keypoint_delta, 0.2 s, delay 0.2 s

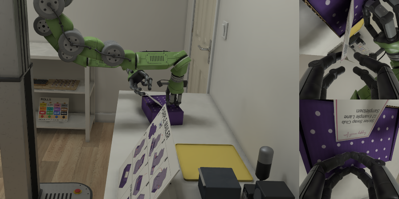R 141 607 1615, -6 94 34, -20 -34 92, 0, tips 19 -3 143, 18 8 146, -18 8 146, -18 -3 144. L 3 533 1602, 38 26 -89, 73 -67 12, 18, tips 18 17 147, 18 -17 147, -18 -16 147, -18 17 147. Base. Camera 689, 2 34 94, 100 -5 0

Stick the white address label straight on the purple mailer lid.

R502465495497500499497500499t500497503i500498501m500497501r500498504 L482494485536509526535520521t500500499i500500500m500500500r500500500 B500500500
